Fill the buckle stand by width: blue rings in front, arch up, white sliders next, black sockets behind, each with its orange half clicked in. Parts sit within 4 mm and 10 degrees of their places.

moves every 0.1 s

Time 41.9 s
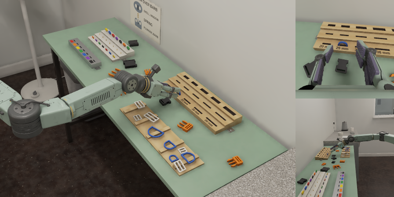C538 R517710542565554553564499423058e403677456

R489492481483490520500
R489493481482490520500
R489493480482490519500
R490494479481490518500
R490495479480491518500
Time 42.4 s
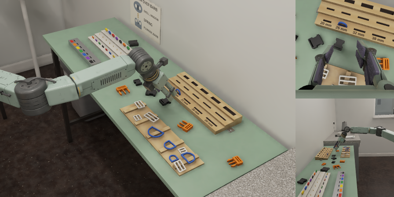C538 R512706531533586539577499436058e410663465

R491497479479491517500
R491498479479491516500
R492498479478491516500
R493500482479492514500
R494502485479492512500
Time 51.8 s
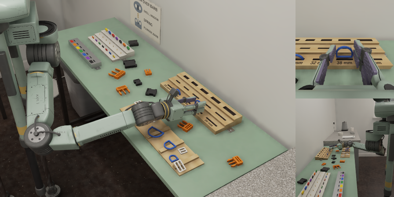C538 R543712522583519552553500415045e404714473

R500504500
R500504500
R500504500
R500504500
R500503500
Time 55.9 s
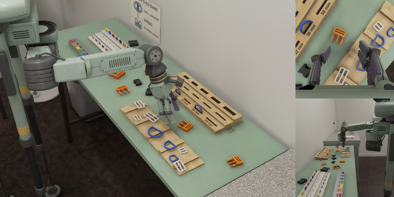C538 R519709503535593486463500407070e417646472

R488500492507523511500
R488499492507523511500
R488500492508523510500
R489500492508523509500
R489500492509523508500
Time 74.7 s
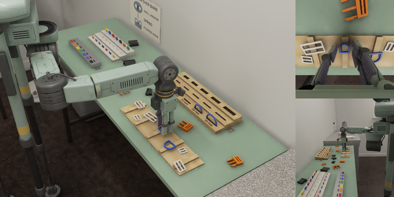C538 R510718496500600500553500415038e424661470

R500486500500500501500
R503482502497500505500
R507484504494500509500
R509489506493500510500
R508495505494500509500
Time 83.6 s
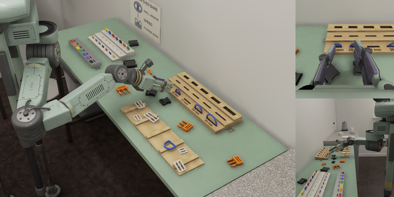C538 R512711552573553543551500414051e401686464

R497497472492518517500
R499497472494523515500
R499498472495524515500e519465503
R499499471496523515500e517465504
R499499471497524514500
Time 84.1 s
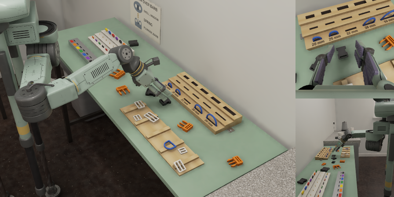C538 R511709537564576512518500402052e409667465

R499499472499524514500
R500498472500524514500
R500499472502524514500
R499499472502525514500
R499500472503525513500
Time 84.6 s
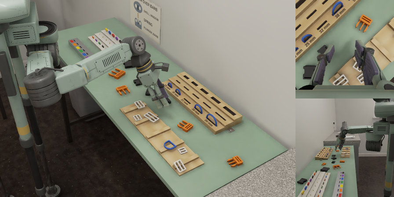C538 R511709523544589489475500403052e417656469

R499500472504525512500
R499500472506525512500
R499499473506525511500
R500499473507525510500
R500500475507524509500
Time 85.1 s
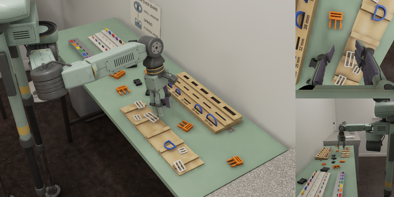C538 R511708509519597485436500423052e422653471

R500500475508525508500
R500500475509525507500
R500500475509525506500
R500500476509525505500
R500500477509526504500
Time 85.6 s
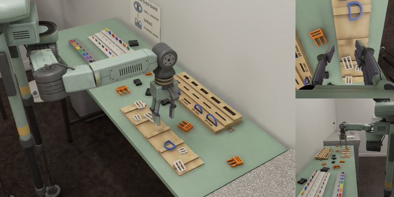C538 R511708497502600497409500458052e424654471

R500501477510526503500
R500501478510526502500
R500501479510526501500
R501501480509525500500
R501501480508525500500
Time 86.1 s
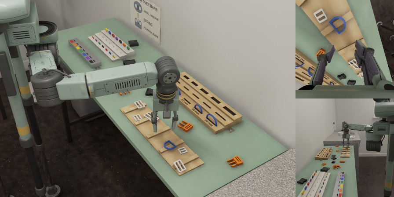C538 R511709486501599514400500503052e421658470

R501502480506527499500
R501502481504527499500
R501502483502527499500
R501503484501527499500
R500503486500526500500
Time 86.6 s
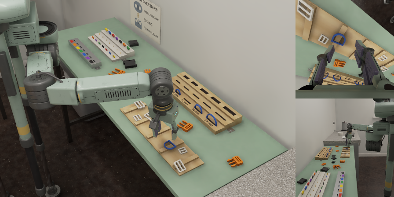C538 R511710476510598519413500549052e415659468

R500503489500524500500e491499498
R501503493500521500500e493501498
R500504495500517500500
R500503497499513500500
R500503499499510500500
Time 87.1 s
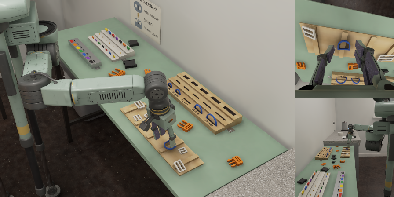C538 R511711472516598514435500576052e412658467

R500501500500506500500
hold
hold
hold
R501508500
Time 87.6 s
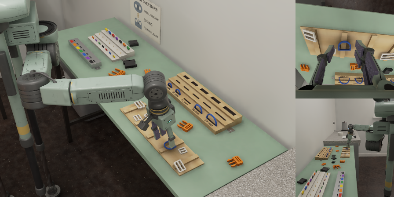C538 R511712472517598513439500579052e411658467

R500516500
R500518500
R500513499
R500509500
R500506500
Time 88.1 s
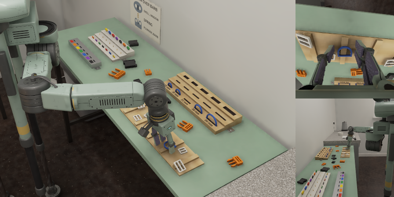C538 R512719472516598513439500579052e411661466

R500503500
hold
R500500500500500500480
hold
hold
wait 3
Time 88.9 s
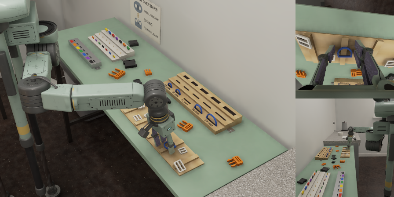C538 R512719472517598513439500579049e411662466

hold
hold
hold
hold
R500500500500500500493
R500500500500500500504
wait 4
R500493500500498500500
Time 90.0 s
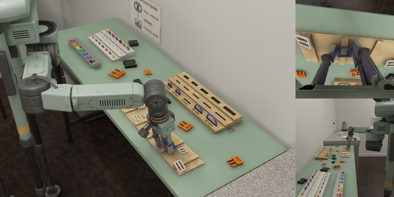C538 R512719472516598513439500579039e411662466

R500487501500495500500
R500487502500488500500
R501491503500481500500
R502494505500476500500
R502494508500474500500
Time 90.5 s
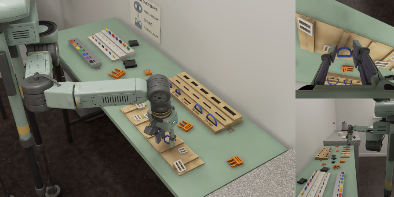C538 R512714474512598517418500558039e414661467

R503494511500472500500
R503495512499473500500
R504496513498473501500
R504496514496473501500
R505496514493473501500
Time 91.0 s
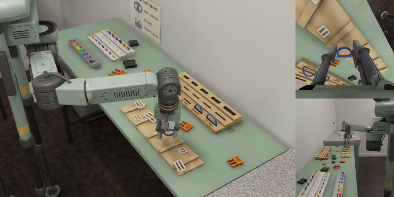C538 R514711480502598517401500513039e422660469

R504497515491474501500
R504497515490474500500
R505497515490474499500
R506498516490474498500
R506498517490475497500
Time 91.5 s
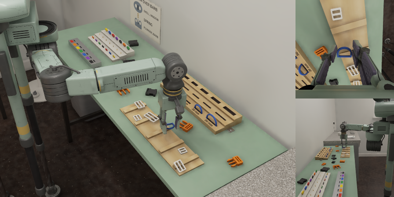C538 R516710488500600499406500467039e427656472

R506498517490475495500
R506498517490475494500
R507498518491475493500
R507498519491475493500
R507499518492475492500e494502497
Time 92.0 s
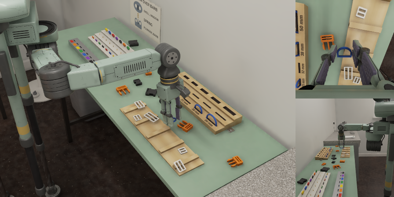C538 R519709496512598486426500433039e427653473

R507499519492475491500e492504496
R507499519493475490500
R507499520493475489500
R508499520495476488500
R508499520496476487500
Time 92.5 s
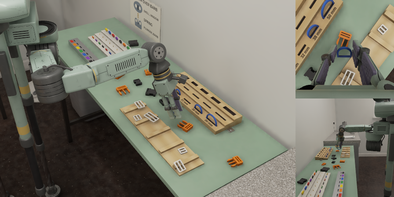C538 R523709507540591486466500406039e422655471

R508499520497476487500
R507499520497476487500
R507500521499476486500
R507500521500476485500
R507500521501476485500
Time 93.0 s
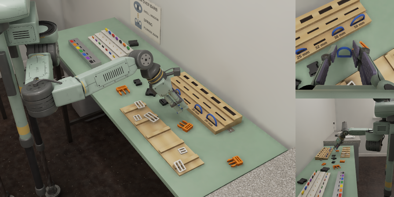C538 R527708518563578505508500400039e414665466

R507500521502477485500
R507501520504477485500
R507501520505477485500
R506501520507478485500
R506501520508480484500
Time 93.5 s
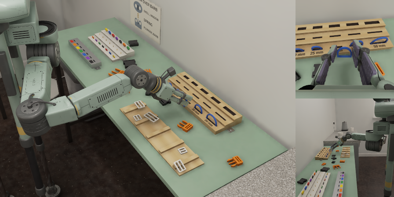C538 R530709529572558538546501411039e406683465

R507502520509487482500
R507503520511494481500
R505503516510499483500
R503504511509500485500
R502503506507501488500
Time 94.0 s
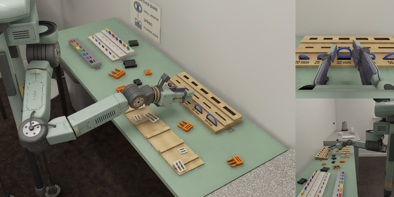C538 R533710537581527551553500415039e402706469

R501503502505501492500
R500502501503500496500
hold
hold
hold
R500501500
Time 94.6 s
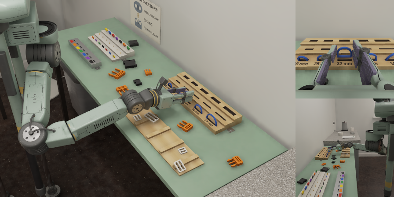C538 R533711537583521552553500415039e400713472

R500503500499500500500
R500505500
R500505500
R500505500
R500505500
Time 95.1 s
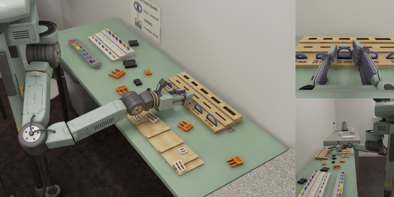C538 R533713537583521552553500415039e399713472

R500504500
R500504500
R500503500
R500503500
R500504500
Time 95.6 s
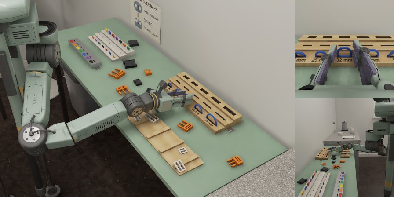C538 R533715537583521552553500415039e399714472

R500505500
R500503500
hold
hold
R500500500500499500510
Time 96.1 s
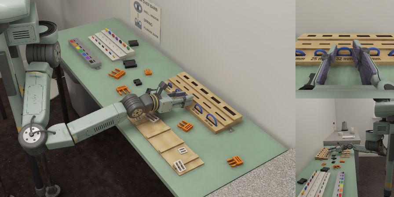C538 R533716537583521552553500415039e399715473

hold
hold
hold
hold
hold
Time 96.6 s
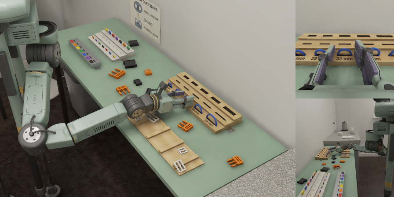C538 R533716537582521552554500416049e399714472

hold
R494496496
R488491493499500502500
R486489493495501508500
R486490496491501514507
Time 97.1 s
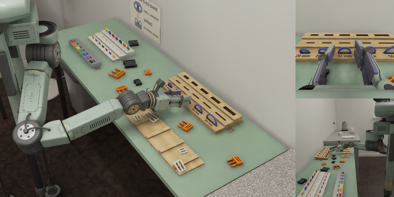C538 R529713535581529551553500415049e396710470

R484492498488501519500
R481493498487501521500
R477494500487502522500
R475495500487502523500
R474496501487501523500
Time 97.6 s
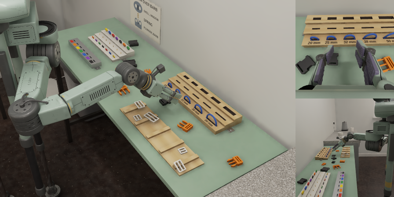C538 R519710534567564539551500414056e401682464

R474497501487501523500
R473498502487501523500
R473499502487501524500
R474500502487501524500
R474501502488501524500
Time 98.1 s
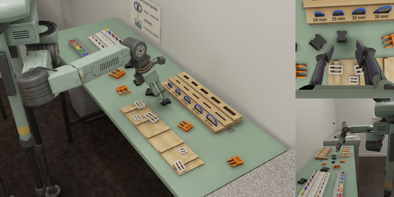C538 R505709534535592519548500413056e412656468

R475502502488501523500
R477502501488501523500
R481503501489501521500e534489515
R484504501490501520500e534500513
R488506501492501517500
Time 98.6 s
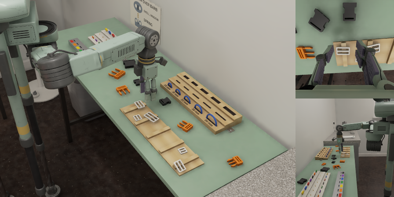C538 R493710535496600498546500411056e427646475

R492505500493501514500
R496504500495501511500
R498504500496500508500
hold
R500501500499500501500
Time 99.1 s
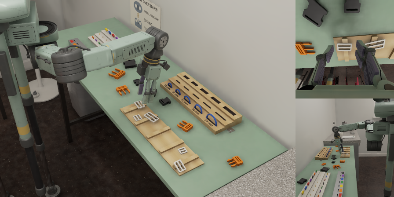C538 R492712535482598490546500411056e436644481

hold
hold
R500509500
R500516501
R500518501
R500513501
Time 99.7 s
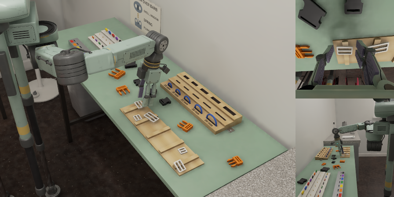C538 R492716535481598490546500411056e437647480

R500509500
R500506500
hold
hold
hold
R500500500500500500480
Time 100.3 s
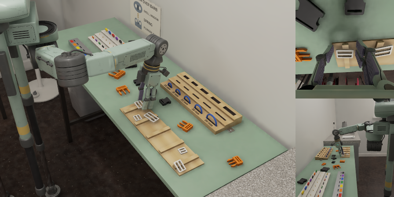C538 R492720535482598490546500411056e438648480

hold
hold
hold
hold
hold
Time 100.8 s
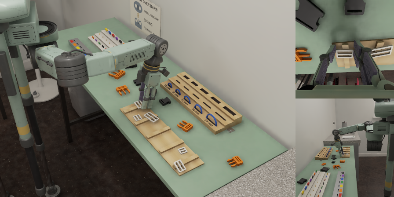C538 R492720535482598490546500411044e438648480

hold
hold
R500491500501500499500
R502481500502501496500
R507473499505502490500
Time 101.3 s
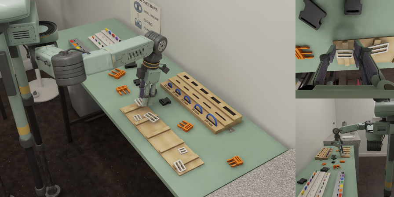C538 R492716535484598492545500411044e436646480

R513472499507504485500
R521475497509506481500
R529478496510507478500
R536481495510506476500
R540485495509505475500
